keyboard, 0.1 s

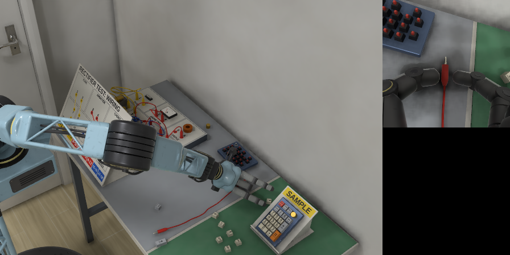R 199 1344 1246, 59 71 39, 68 -16 -72, 19, tips 0 -22 158, 30 125 157, 0 20 160, -30 125 157. Base. Camera 1358, 0 65 76, 100 -1 0

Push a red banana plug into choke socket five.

-
